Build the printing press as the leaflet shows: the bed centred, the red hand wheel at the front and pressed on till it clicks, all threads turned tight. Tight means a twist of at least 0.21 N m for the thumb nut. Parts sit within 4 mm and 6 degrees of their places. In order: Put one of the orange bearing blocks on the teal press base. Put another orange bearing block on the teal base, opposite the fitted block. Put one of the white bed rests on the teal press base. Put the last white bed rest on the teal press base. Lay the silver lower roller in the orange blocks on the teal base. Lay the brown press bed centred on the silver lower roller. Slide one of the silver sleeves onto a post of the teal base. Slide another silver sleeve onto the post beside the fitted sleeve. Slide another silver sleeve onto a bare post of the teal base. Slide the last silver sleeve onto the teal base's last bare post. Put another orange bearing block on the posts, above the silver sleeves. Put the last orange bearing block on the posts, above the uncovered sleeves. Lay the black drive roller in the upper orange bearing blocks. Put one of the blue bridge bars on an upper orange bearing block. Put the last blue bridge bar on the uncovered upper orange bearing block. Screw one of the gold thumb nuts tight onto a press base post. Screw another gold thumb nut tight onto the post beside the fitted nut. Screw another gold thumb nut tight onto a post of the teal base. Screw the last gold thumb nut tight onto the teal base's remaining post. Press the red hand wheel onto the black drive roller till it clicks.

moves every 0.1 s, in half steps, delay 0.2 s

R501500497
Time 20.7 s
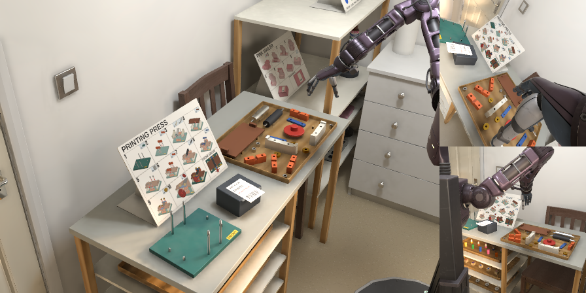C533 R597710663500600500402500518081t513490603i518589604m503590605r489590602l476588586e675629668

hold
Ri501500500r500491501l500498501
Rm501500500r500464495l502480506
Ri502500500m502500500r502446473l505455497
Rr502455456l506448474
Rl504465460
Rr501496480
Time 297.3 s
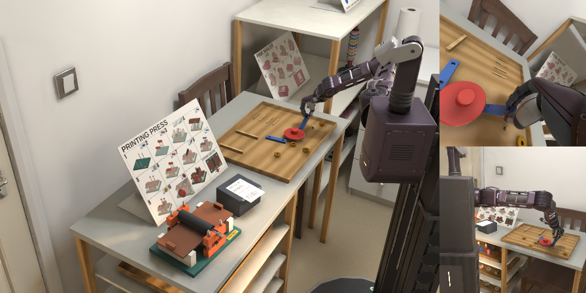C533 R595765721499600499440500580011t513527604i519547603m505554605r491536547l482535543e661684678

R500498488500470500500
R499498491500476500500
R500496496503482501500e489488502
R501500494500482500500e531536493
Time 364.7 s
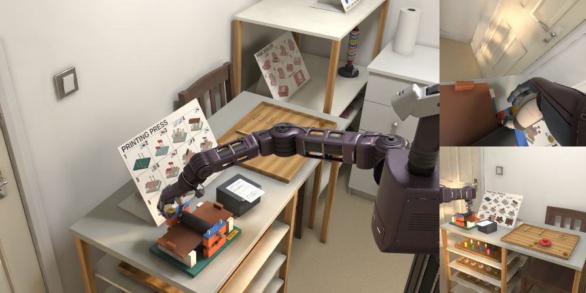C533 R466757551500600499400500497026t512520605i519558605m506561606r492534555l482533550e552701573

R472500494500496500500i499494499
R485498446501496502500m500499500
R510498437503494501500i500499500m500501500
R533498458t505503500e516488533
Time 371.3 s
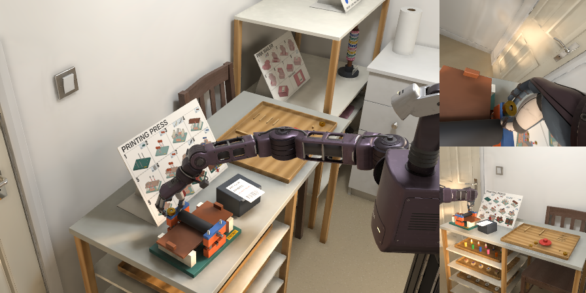C533 R464758554500600499406500467031t512517604i520561605m505561606r492534555l482533550e551704570

Rt500505500i500493500m500494500
Rt500506499i500497499m500500499
hold
Rt501508498i499494498m500494498
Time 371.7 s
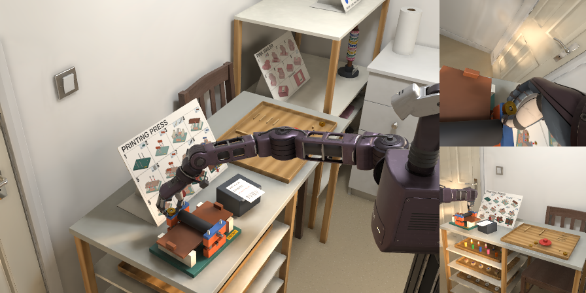C533 R464758554500600499406500467023t513521605i520557606m505557606r492534555l482533550e551704570

Rt502518494i499488497m500488496r500500498l500500498
Rt502520493i498486496m500486495l501500498
Rr500500497
Rm500489496l501501498
R503496498500512500500t502520493r500500498
R503496498500528500500t502523491i498486495m499487495r500500498l500500498
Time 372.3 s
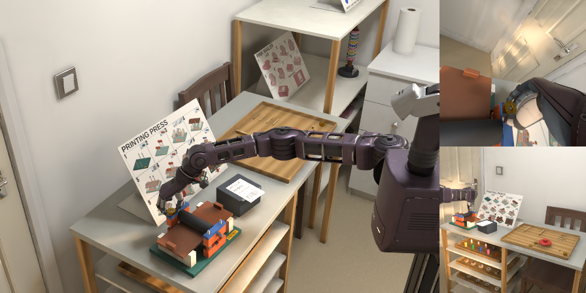C533 R464758554500600499406500467020t513524604i520556605m505556605r492533553l483533548e551704570

R503498498500540500500t503525490i498485495m499486494r500500498l500500498
R503498498500544500500t504526490r500500498
R503496498500546500500t506526490i497485495r500500498l500500498
R502498499499546498500t507527489i497484495m500486494r500501498
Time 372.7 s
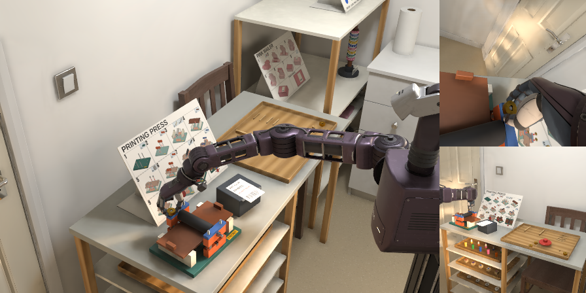C533 R464758554500600500401500485018t510524604i521555605m504555605r492533551l482534546e552703572

R502498499500546500500t509527489m500485494l500501498e494484490
R502496499500546500500
R503498498500546500500
R503498498500546500500t511527488r500501499
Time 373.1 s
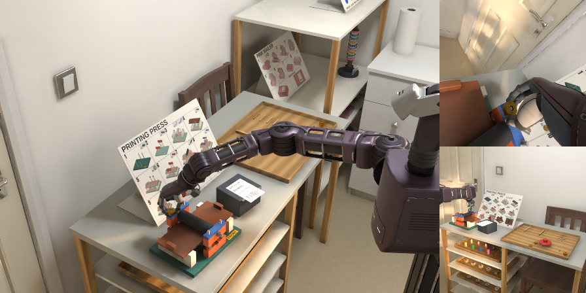C533 R464758554500600500401500514018t508524604i521554605m505555605r492534549l482534544e551700571

R503498498500534500500
Rt513527488m500485493
hold
hold
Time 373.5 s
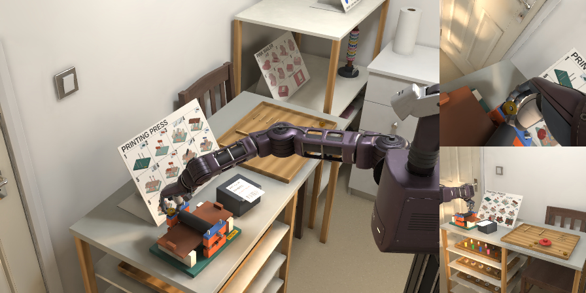C533 R464758554499600500408500539017t507525603i521554605m505555605r492535548l482535543e550699568

Rt513527488i496485494r499501499
Rt509519494i497490497m499490496r500501499
Rt502505499i500497499m499497499r501500500
Rt500499500i501501500m500501500r500499501
Rt500497500i501503500m500503500
Rt501493500i500506500m500506500l500500501
Rt503493500i499506499m500506499r500500502l500500502
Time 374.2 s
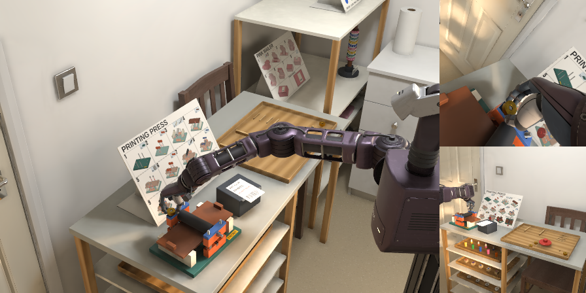C533 R464758554500600500408500539020t508524604i521556606m506557606r492535547l482535543e549699567

Rt504495501i499504500m499504500r500499505l500499502
Rt503498501i499501500m499500500l500498505
R502498499500492500500t502500500
R502498499500462500500r500500502l500500503
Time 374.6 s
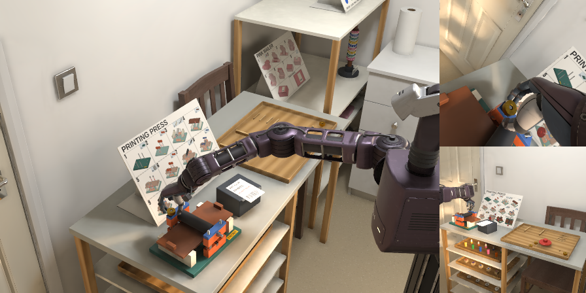C533 R464758554500600500408500539033t510517604i521562605m506563605r492535550l482534545e549699567

R502498499500432500500t501501500r500500502l501500501
R502498499500416500500l501500501
R502496499501422502500r500500502
R502496499501450502500l500500501
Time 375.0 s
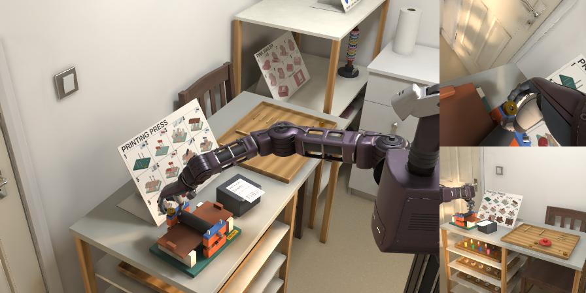C533 R464758554501600499402501519032t512517604i520562605m505562605r492534554l482533549e551700570

R502498499501478502500
hold
Rt500505500i500495500m500495500
hold
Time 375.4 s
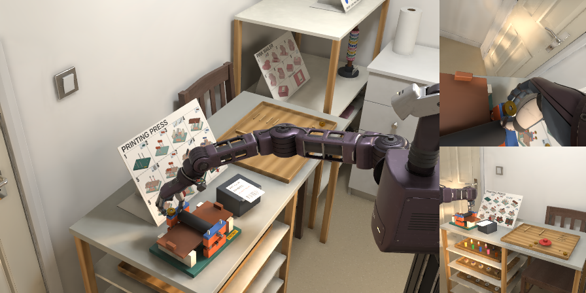C533 R464758554500600499402500483032t512517605i520562605m505562605r492534555l482533550e552702572

Rt500505500i500495500m500495500
Rt500505500i500494500m500499500
Ri499499500
Rt501509498i499495499m500494498r500500499
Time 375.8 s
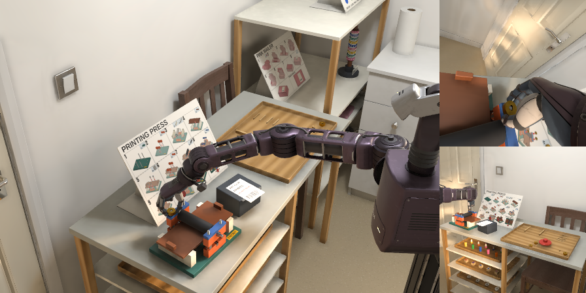C533 R464758554500600500402500482023t512522605i521557606m505558606r492534556l482533550e552703572

R502498499t502522492i498489496m500487495r500500498l500500498
Rt503525490i498486495m500486494l501500498
Rt503526490i498485495m499485494r500500497
Rt503526489m499485494l501501498
R502496499500504500500r500500498
R502496499500520500500t503527488m500485494r500500498l500500498
R502498499500534500500t503528488i497486495m500484494r500500498l500500498e501482502
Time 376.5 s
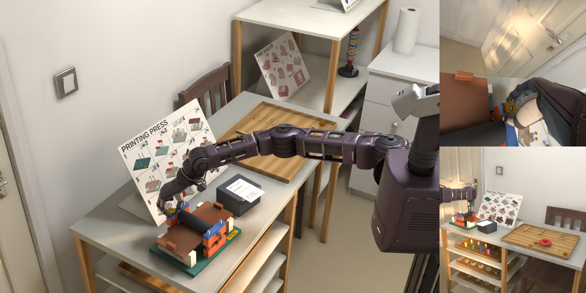C533 R464758554500600500402500482019t513524604i521555605m505556605r492534553l483533548e552703571

R503498498500544500500t504530486i497484494m499483492r500500498
R502498499500544500500t506534484i497483494m499481492r500500498l500500498
R502498499500546500500t508534483m499480490r500500498
R502496499500546500500m500481491r500501498l500501498
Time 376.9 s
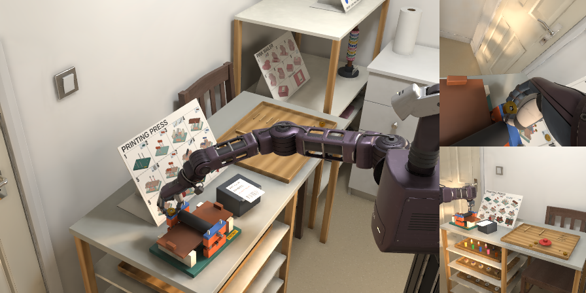C533 R464758554500600499400500500018t510525604i521554605m506557606r492534550l482534545e552700571

R502498499500546500500t511534483i495484494
R503498501500546500500m498480491
R503496501502546499500
R504496502502542499500t516534483m497479490r499501499l500501500
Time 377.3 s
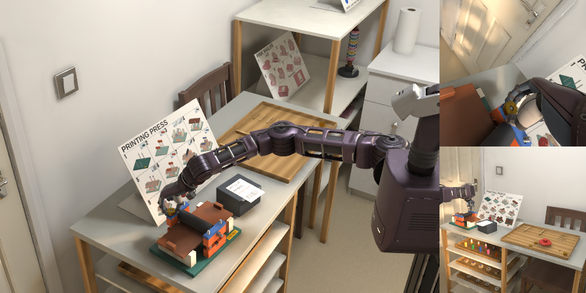C533 R464758554500600499406500533016t505526603i523552605m507557605r492535548l482534543e549699568

R504498502500526500500
R503498498500512500500t517534482i495483493m498482491
Rt517534482i495481492m503489495r500501500
Ri494478491m503493497
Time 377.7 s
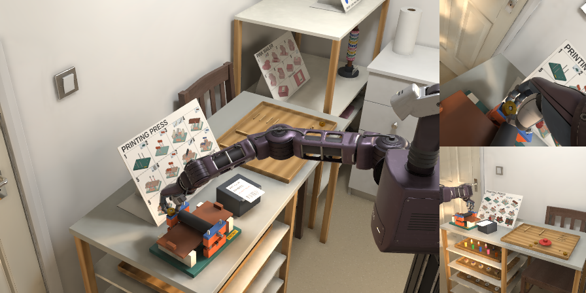C533 R464758555500600500415500553013t507526603i522554605m501549603r491535547l482535543e548699564

Rt513531485i495479492
Rt506515495i498490497m500496498
Rt498500500i505500500m499501500r500499500
Rt498497500i502502500m499504501
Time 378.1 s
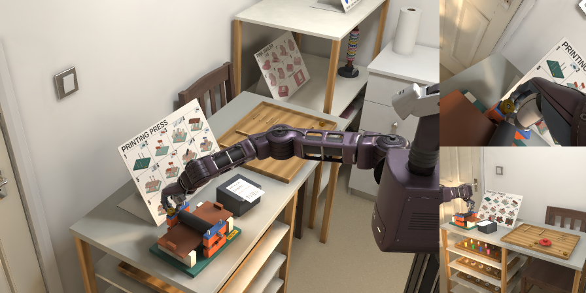C533 R465758556500600500416500554013t511526604i518556606m504548603r491536547l482535543e548699564

Rt498496500i502504500m499506501
Rt502489500i500510499m500514501r500500501l500499501
Rt504488500i499508499m501516501r500499503l500498504
Rt504491500i498504500m501516501l500499503
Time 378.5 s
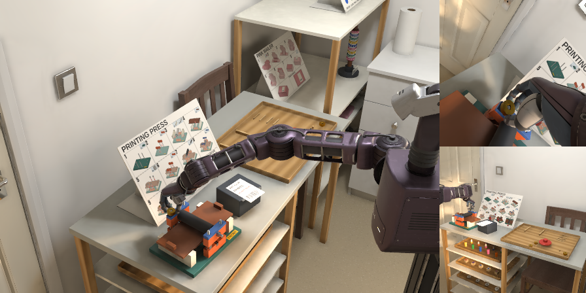C533 R464758555500600500416500554020t508523604i522558606m503552604r492535547l482535543e548699564

Rt503497500i498500500m502505501r500499506l501499504
R503498498t501501500m501499500l500500503
hold
R506486501m500498500r500500502
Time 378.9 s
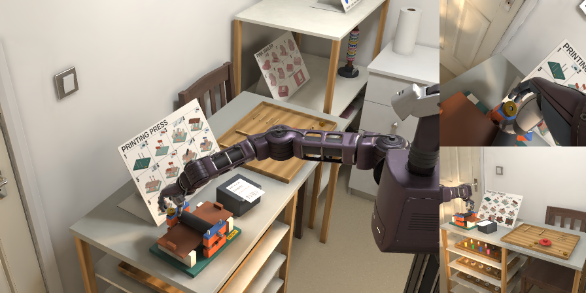C533 R464758554500600500416500554042t512512604i521565606m504569605r492534551l482534546e548699563

R510470505500502500500l500500501
R530462526500508500500l501499501e519470545
R558464551500516500500l501499501e534466573
R580478575500522500500e550472591
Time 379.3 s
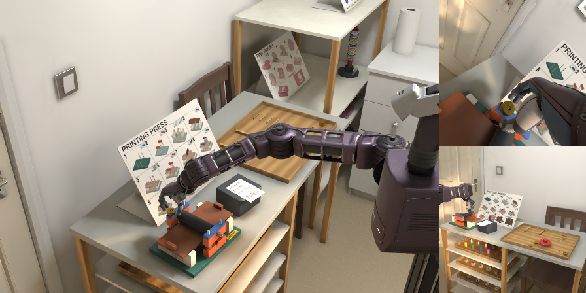C533 R465755555500600500416500554039t512514604i520565605m505565605r492534555l481534549e549696567

R590494583499526498500e558482589
R593506586499528498500
R593510586499528498500
R593512586500528500500
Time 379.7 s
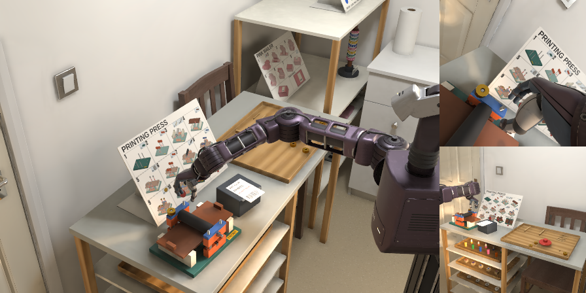C533 R480751570500600500425500566039t512514604i520565605m505565605r492534555l482533550e560692585

R593512586500526500500
R593512586500526500500
R592512584501526497500e578496553
R592512584501528497500
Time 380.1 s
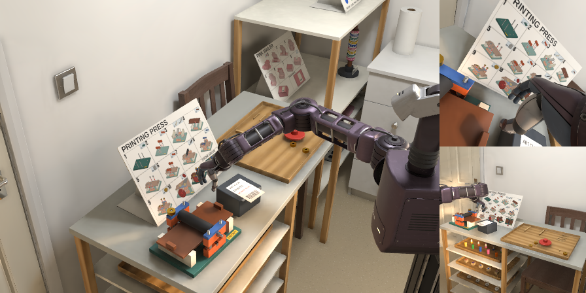C533 R495753585499600500436500577039t512514604i520565605m505565605r492534555l482533550e570693595

R591512585501528497500
R592512587500528500500
R592512587500526500500
R593512586500526500500
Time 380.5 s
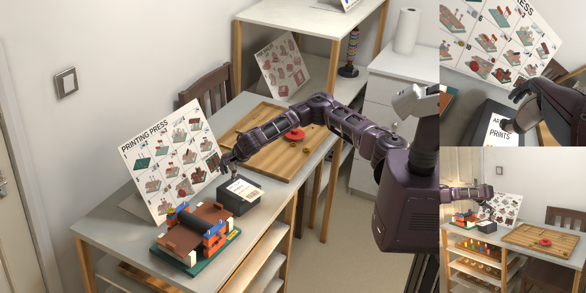C533 R512756601500600500451500587039t512514604i520565605m505565605r492534555l482533550e585693605

R593512586500528500500
R591512585500528500500
R591512585502528499500
R592512587502526499500
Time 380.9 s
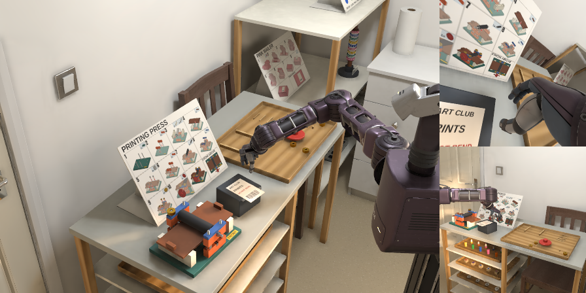C533 R531759621499600499470500595039t512514604i520565605m505565605r492534555l482533550e605694611

R592512587502526499500
R592512587500528500500
R591512585500528500500
R592512587500528500500
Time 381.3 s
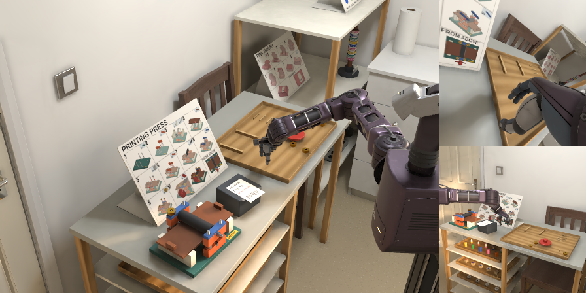C533 R546761636499600500485500599039t512514604i520565605m505565605r492534555l482533550e615694612

R591514585502526499500
R591512585502526499500
R591512585502526499500
R588512584500526500500
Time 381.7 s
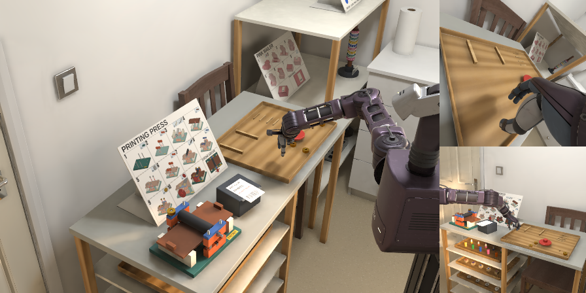C533 R564764653499600500503500600039t512514604i520565605m505565605r492534555l482533550e625693612

R587514583500526500500
R577520574500524500500
R564526561502520499500
R542526540502514499500
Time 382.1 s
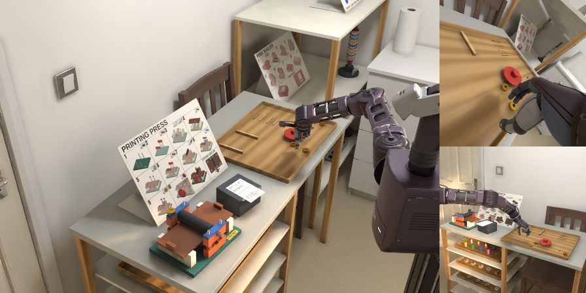C533 R583767671499600499522501597039t512514604i520565605m505565605r492534555l482533550e627693612

R523524521
R509514506
hold
R501500497
